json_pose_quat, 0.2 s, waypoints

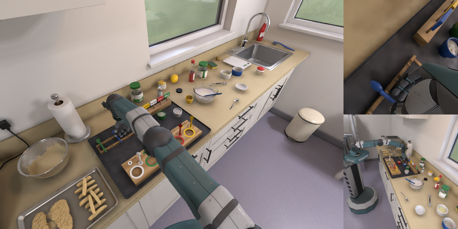R 599 453 32, -38 47 -80, 51 -62 -60, 13, tips 15 33 124, 24 61 126, 7 61 126. Base. Head -2 44. Camera 22 171 752, 71 -2 -70, -3 -100 0
{"arm": {"position": [0.599, 0.453, 0.032], "rotation": [0.299, -0.893, -0.319, 0.106], "gripper": 0.013, "thumb": [0.015, 0.033, 0.124], "index": [0.024, 0.061, 0.126], "middle": [0.007, 0.061, 0.126]}, "base": [0.000, 0.000, 0.000], "head": [-0.028, 0.776]}

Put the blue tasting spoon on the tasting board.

{"arm": {"position": [0.596, 0.457, 0.025], "rotation": [0.298, -0.891, -0.325, 0.108], "thumb": [0.016, 0.032, 0.125], "index": [0.024, 0.061, 0.125], "middle": [0.007, 0.062, 0.125]}}
